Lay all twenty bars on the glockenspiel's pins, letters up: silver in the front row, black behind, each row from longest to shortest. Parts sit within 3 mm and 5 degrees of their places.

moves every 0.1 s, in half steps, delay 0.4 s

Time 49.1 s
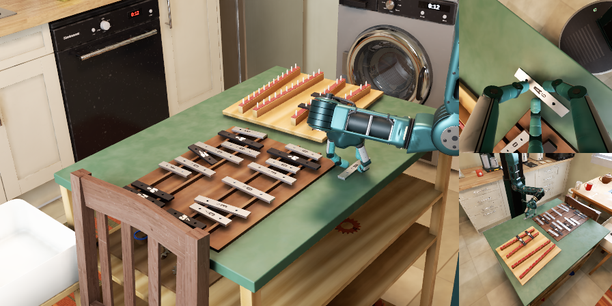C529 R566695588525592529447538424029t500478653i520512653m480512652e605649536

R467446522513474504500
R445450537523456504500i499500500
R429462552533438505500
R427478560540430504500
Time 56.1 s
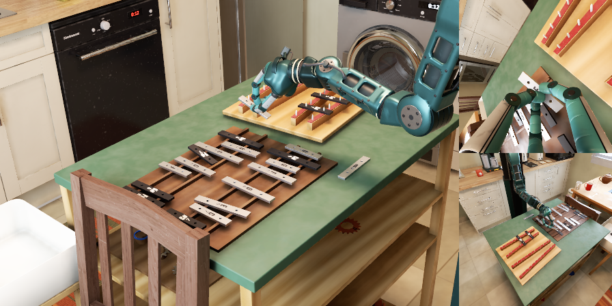C529 R510672632441569542559572465011t500510643i514508652m486508652e594646552

R574496510499558516500
R573498512494560513500
R572502516485564511500
R573506517478570512500
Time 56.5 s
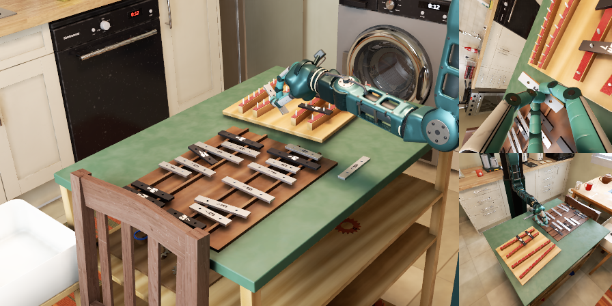C529 R525669633449556566534583455011t500510643i514508652m486508652e604649539

R570506515474572511500
R567508512469570510500
R564508507468570512500
R562508502465570512500
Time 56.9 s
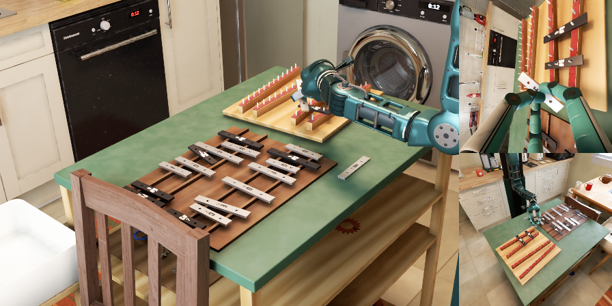C529 R540669636473556578506582443011t500510643i514508652m486508652e606649537

R561506501465570512500
R562506502467570513500
R566506508471572511500
R570508512472572510500
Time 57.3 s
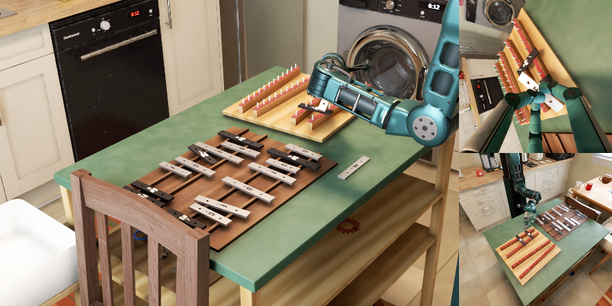C529 R558672638510574567461565434011t500510643i514508652m486508652e597648544

R574520513475570507500
R574538513478564504500
R561552510483548501500
R541560505489532498500
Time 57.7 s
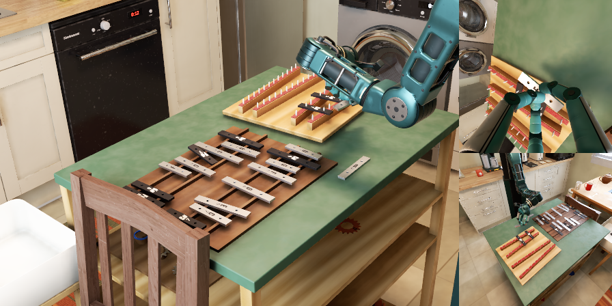C529 R570674637528587540429547447011t500510643i514508652m486508652e587643557

R523552499493518499500
R510538498497510500500
R503522497
R500508500
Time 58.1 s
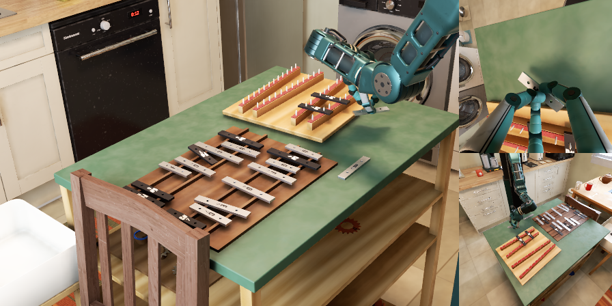C529 R587684638537593508410538479011t500510643i514508652m486508652e584637572

R499500501499500501500
hold
R500500500500500500500
hold
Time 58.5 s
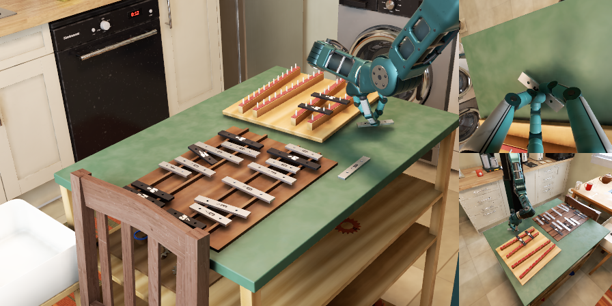C529 R589691638538593503409538485011t500510643i514508652m486508652e583634576

R500508500501502499500
R500514500501506499500
R499516501
R500512500
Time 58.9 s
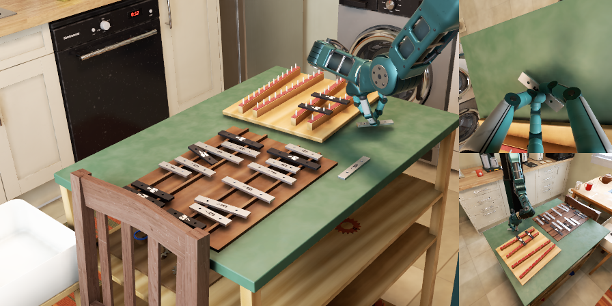C529 R589692638537593503408537485011t500510643i514508652m486508652e583634577

R500508500
R501506499
R500504500
hold
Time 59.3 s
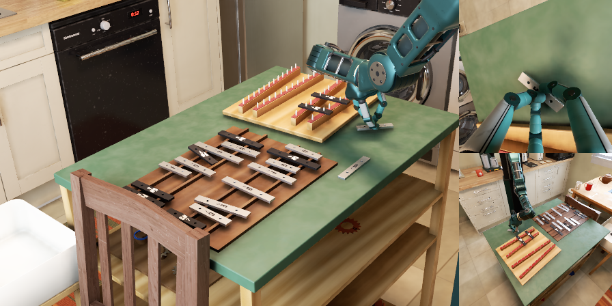C529 R589694638538592502408538488011t500510643i514508652m486508652e583633578

hold
Rt500496503i477487485m523487485
Rt500487507i487493492m513493492
Rt500475508i500500498m500500498
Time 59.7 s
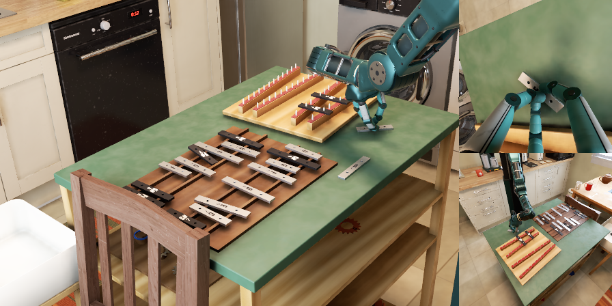C529 R589695638538592503408538488011t500510643i514508652m486508652e582633578

Rt500472507i506504500m494504500
Rt500478505i507504500m493504501
Rt500487503i508505501m492504502
Rt500495500i503502501m497502501
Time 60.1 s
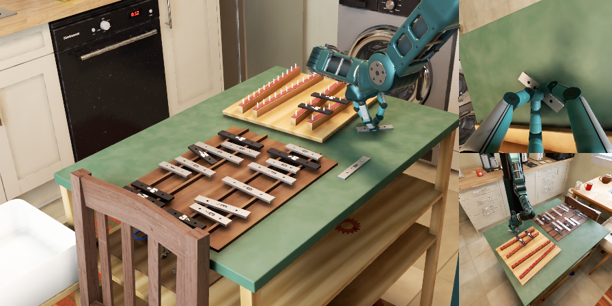C529 R589695638538593503408538488007t500503647i514508652m486508652e582633578

hold
Rt500501499m498501501
Ri499499500
R500496500m498501501
